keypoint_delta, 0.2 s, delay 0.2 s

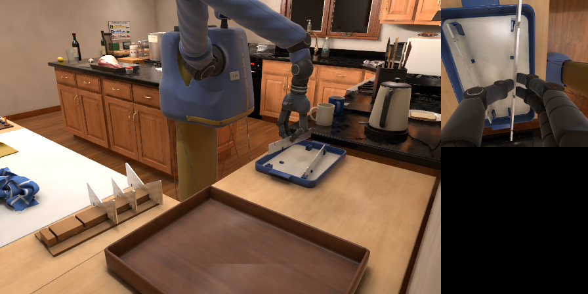R 277 432 1155, -6 100 5, -69 -8 72, 0, tips 0 -11 176, 15 9 177, -15 9 178. Base. Camera 537, 0 38 92, 100 -1 0

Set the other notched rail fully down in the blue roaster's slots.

R500505498500499503500499503t500526484i500478488m500479489 B500500500
